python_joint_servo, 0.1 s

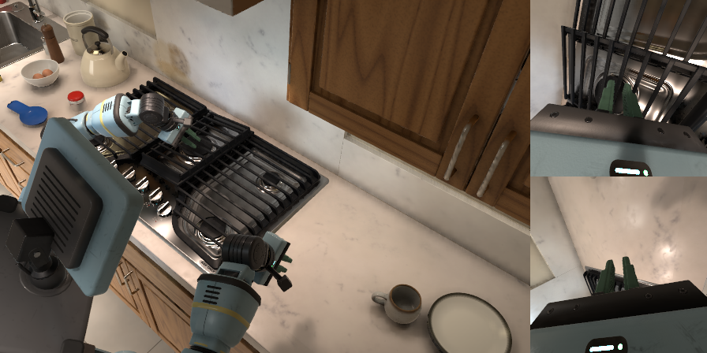R joints 133 8 -83 74 -98 71 112, 628 76 1086, 46 36 -81, -53 -62 -58, 15. L joints 128 110 -79 116 80 -79 143, 383 613 1019, 50 20 -84, -55 -68 -49, 16. Torso joints 370. Camera 536 -548 2045, 5 69 -72, 100 -7 0
right.servo_j([2.328, 0.131, -1.442, 1.291, -1.704, 1.246, 1.961])
right.gripper.move(0.015)
left.servo_j([2.243, 1.914, -1.380, 2.020, 1.404, -1.384, 2.490])
left.gripper.move(0.016)
torso.move(0.370)

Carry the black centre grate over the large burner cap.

left.servo_j([2.227, 1.849, -1.364, 2.038, 1.378, -1.404, 2.567])
